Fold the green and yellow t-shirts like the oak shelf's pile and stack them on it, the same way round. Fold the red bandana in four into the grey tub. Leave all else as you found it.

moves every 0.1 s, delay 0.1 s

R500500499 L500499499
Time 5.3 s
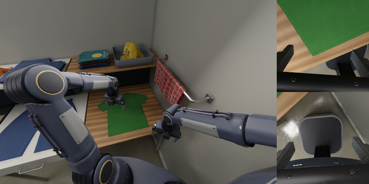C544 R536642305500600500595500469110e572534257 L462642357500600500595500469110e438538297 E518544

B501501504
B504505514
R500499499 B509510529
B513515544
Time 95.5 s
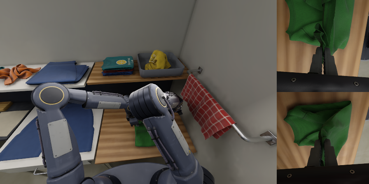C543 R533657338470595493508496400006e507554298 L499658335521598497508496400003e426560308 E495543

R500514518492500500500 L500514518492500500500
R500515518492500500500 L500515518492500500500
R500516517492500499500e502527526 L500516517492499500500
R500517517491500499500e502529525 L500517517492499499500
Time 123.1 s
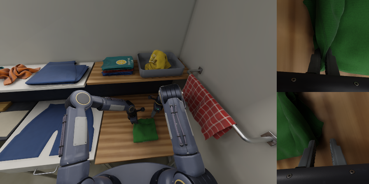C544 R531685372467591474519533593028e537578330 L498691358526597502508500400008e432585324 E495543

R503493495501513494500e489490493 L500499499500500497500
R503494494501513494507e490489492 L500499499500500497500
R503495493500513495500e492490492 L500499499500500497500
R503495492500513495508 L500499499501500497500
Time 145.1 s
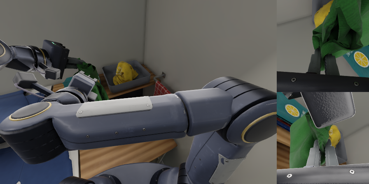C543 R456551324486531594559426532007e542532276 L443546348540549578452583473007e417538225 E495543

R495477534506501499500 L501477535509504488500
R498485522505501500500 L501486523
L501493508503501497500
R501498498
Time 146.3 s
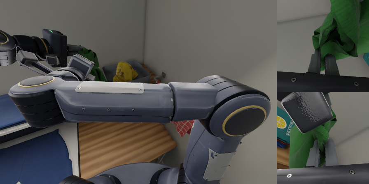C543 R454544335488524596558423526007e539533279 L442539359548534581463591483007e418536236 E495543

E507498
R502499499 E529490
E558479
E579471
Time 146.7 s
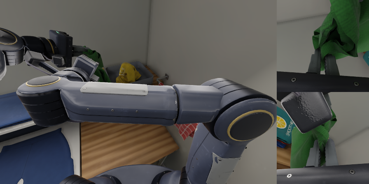C542 R460544337493524597560423523007e542534276 L450539362553534578462591485007e418536240 E499542

E580470
E558479
hold
hold
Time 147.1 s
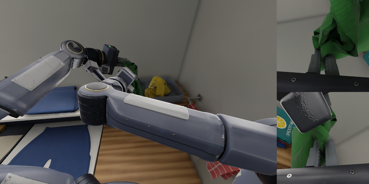C536 R494546343522524594564423504007e554536261 L491542369573534559460591497007e425539262 E516536

hold
hold
hold
hold
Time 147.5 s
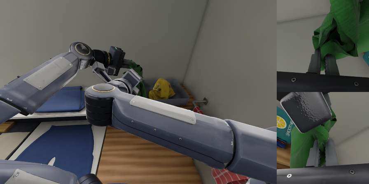C536 R497547343525524594564423503007e555536259 L495542369575534557459591498007e426539264 E517536

hold
hold
hold
hold
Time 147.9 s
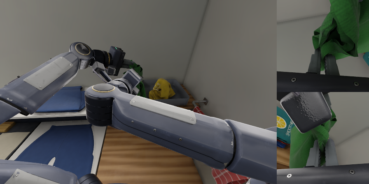C536 R497547343525524594564423503007e555536259 L495542369575534557459591498007e426539264 E517536

hold
hold
R500497509 L501497509
R499494520 L500495520
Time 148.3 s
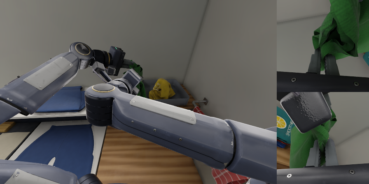C536 R497547343525524594564423503007e555536259 L495542370575534557460591498007e426539264 E517536

R499494528 L500495527
R499496527500500500500 L499496527
R499497525 L500497525
R499497524 L499497525501499500500
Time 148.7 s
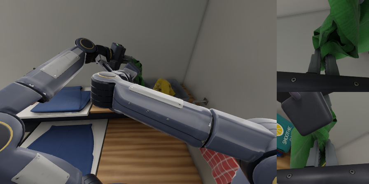C536 R496545355525524594564423503007e552538264 L495540381575535556459591498007e432537272 E517536

R499498525 L499498525
R499499526 L499498526
R499500526 L500500526
R499500525 L500501525501499500500
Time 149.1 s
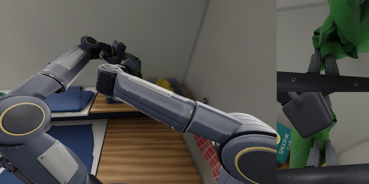C536 R495544365525524594564423503007e548541271 L494540391575534557459591498007e437537282 E517536

R499501525 L500502525
R499502525 L499502525
R500504525 L499503526500499500500
R500504523 L499504524
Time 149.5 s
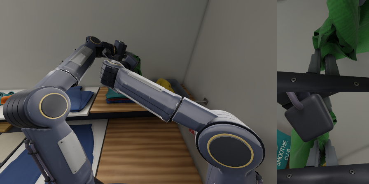C536 R494546377525524594564423503007e543546277 L494541403574534558459591499007e442539292 E517536

R501502514 L500503514
R500500504
L501497497
L501498497501499500500
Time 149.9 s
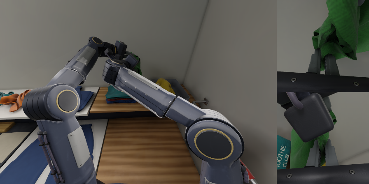C536 R494547383525524594564423503007e540549280 L493543409574534558459591498007e445541298 E517536

L501499499
L501499499500500500500
hold
L501499498
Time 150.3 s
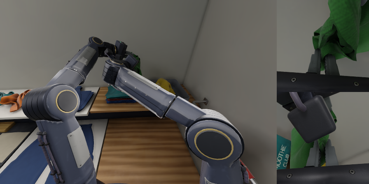C536 R494547383525524594564423503007e540549281 L493542409574534559459591498007e445541298 E517536

hold
hold
L502498498
R501498497 L503498497
hold
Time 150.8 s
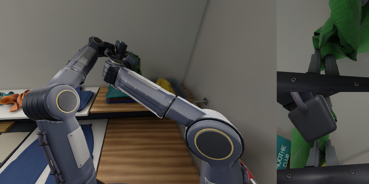C536 R494547383525524594564423503007e540549281 L494542409574534559459591498007e445541298 E517536

hold
hold
hold
hold
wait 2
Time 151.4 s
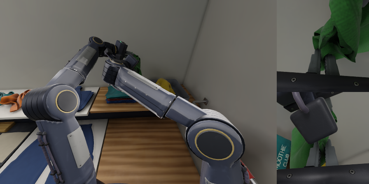C536 R494547383525524594564423503007e540549280 L494542409574534559459591498007e445541298 E517536

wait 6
Le495502503
Le490504503
Le487505504
Le488505504
